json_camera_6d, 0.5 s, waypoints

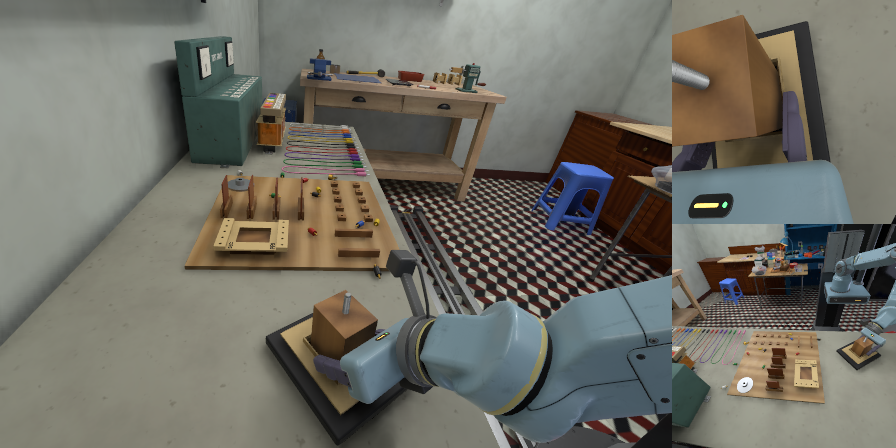R 38 147 418, -54 17 82, 78 -25 57, 62. Base. Camera 377, 9 -86 -51
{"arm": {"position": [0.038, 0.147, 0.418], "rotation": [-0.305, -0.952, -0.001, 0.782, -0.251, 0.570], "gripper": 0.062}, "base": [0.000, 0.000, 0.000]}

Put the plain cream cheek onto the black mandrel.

{"arm": {"position": [0.039, 0.152, 0.421], "rotation": [-0.305, -0.952, 0.001, 0.781, -0.250, 0.572], "gripper": 0.052}, "base": [0.000, 0.000, 0.000]}
